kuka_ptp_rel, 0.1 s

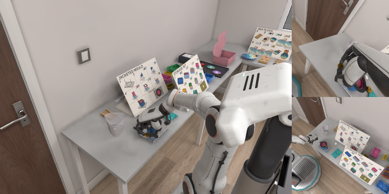R joints 42 -12 133 30 58 -103, 433 -156 97, 0 3 -100, 95 32 1, 9, tips 24 44 154, 25 86 156, 9 64 90, -15 60 80, -31 59 73. Torso joints 368. Base. Camera -31 475 879, 50 -66 -56, -80 -60 1

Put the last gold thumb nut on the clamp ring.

PTP_REL {A1 0.05, A2 1.53, A3 -2.42, A4 -1.00, A5 -2.59, A6 6.39}
GRIP(0.0)
